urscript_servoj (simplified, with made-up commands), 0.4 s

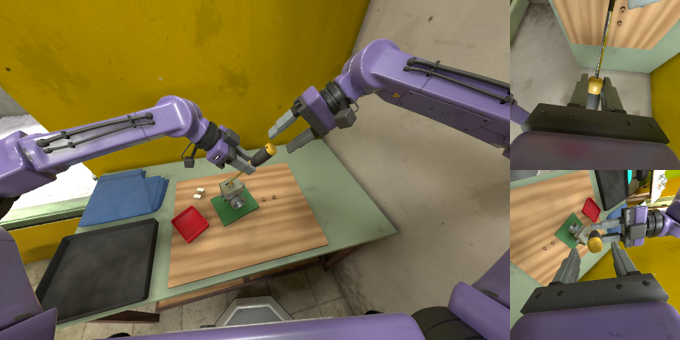R joints 139 52 63 103 -6 -78 63, 460 -96 380, 0 69 -73, 0 73 69, 58. L joints 116 42 79 107 -31 -62 -17, 460 -12 298, 0 -68 -73, 100 0 0, 26. Torso joints 685. Base. Camera 129 -6 640, 67 -4 -74, -7 -100 0
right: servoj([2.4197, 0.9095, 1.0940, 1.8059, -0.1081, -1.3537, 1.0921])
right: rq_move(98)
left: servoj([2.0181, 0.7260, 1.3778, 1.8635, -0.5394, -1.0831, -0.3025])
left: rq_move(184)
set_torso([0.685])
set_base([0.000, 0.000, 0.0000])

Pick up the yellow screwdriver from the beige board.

right: servoj([2.3522, 0.8328, 1.0727, 1.8754, -0.2103, -1.1379, 1.0340])
left: servoj([2.0187, 0.7249, 1.3777, 1.8640, -0.5400, -1.0821, -0.3018])
left: rq_move(255)
